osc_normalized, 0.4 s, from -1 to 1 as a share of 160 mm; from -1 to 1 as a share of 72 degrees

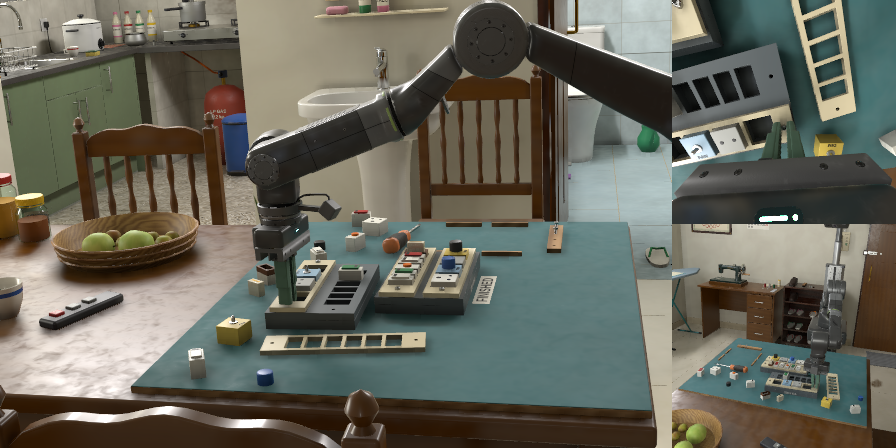R 794 -12 63, 0 1 -100, 17 99 1, 7. Base. Camera 413 1401 573, 20 -94 -26, -98 -19 -7

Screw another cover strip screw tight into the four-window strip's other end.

[0.000, 0.000, 0.000, 0.001, 0.000, -0.323, 1.00, 0.000, 0.000, 0.000]
